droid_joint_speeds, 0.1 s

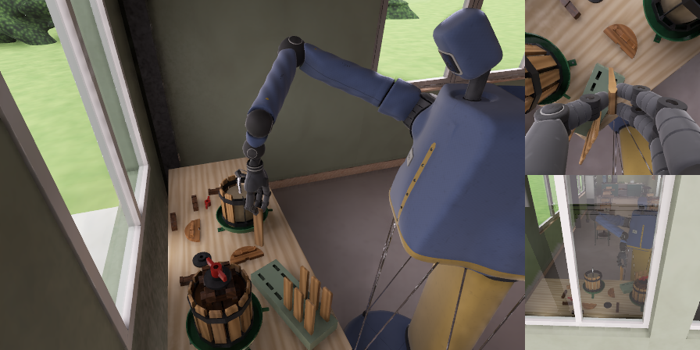R joints 112 19 -113 112 -69 14 -68, 674 1 370, 0 -1 -100, -36 -93 1, 6, tips 0 -14 176, 15 13 178, -15 14 178. Torso joints 776. Base. Camera 471 882 1095, 17 -83 -54, -98 -18 -4

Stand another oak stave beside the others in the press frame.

[0.16, 0.23, -0.09, -0.17, -0.07, 0.25, -0.80, 1.00, 0.000, 0.000, 0.000, 0.000, 0.000, 0.000, 0.000, 0.000, 0.000, -0.001, 0.000, 0.000, 0.00]
